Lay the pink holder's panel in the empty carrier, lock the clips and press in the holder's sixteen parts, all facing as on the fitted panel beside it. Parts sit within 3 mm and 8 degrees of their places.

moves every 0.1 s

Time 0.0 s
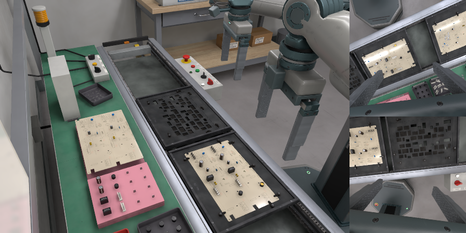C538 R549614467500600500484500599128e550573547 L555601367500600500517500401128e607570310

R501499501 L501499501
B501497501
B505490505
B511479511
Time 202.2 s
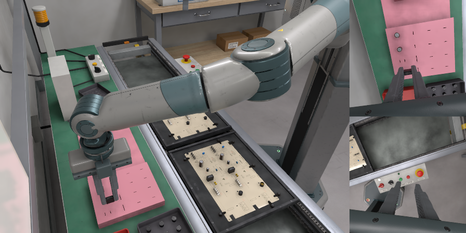C538 R513595575500600500504500600036e556542647 L460650362500600500592501539019e542559367

L521501567
L522503570
L522504570
L522504570501499500500
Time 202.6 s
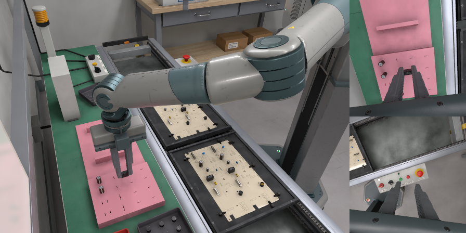C538 R513595575500600500504500600036e556542647 L466651381499600499592501539019e546557364

L522503571
L522503571e489499510
L522504570
L522504570
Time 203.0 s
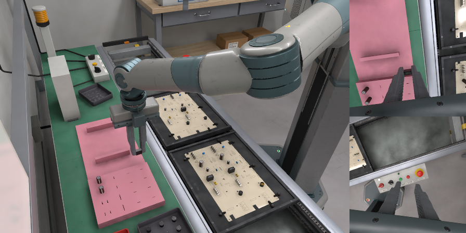C538 R513595575500600500504500600036e556542647 L474652407499600500592501540019e544557366

L522504570501499499500
L522504570
L522503569
L522504569e475504529
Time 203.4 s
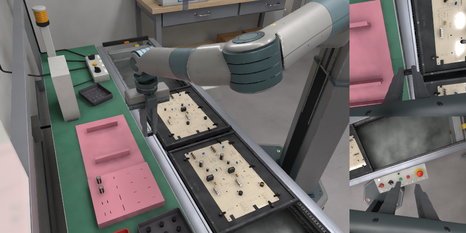C538 R513595575500600500504500600036e556542647 L481654430500600500591500541019e537559373

L522504569500499500500
L522504569
L522504569
L521505567
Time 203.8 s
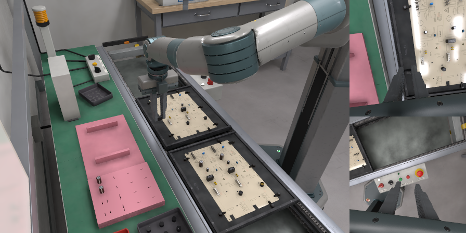C538 R513595575500600500504500600036e556542647 L488656454500600500591500542019e529560384

L517512554501500500500
L513519539
L508517521
L504510509
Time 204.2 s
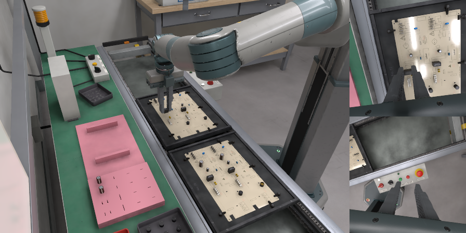C538 R513595576500600500504500600036e556542647 L492661469500600500591500542019e523566394

hold
hold
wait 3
L501500499
L501500498
